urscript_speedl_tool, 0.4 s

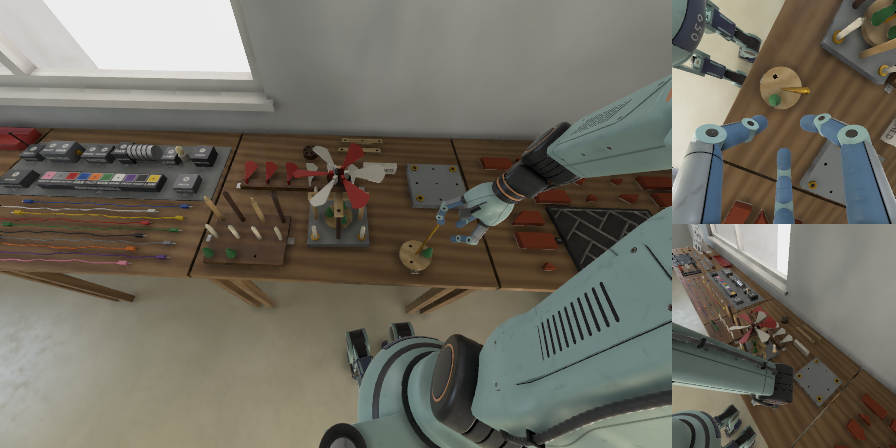R 299 496 285, -24 97 2, 3 -1 100, 44, tips 0 -30 146, 26 15 147, -26 15 146. Base. Camera 673, 0 86 51, 100 0 0

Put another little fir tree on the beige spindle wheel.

speedl(in_tool([0.160, 0.080, -0.122, 0.00, -0.07, -0.44]), a=5)
rq_move(177)
set_thumb([0.000, 0.000, 0.000])
set_index([0.000, 0.000, 0.000])
set_middle([0.000, 0.000, 0.000])
set_base([0.000, 0.000, 0.000])
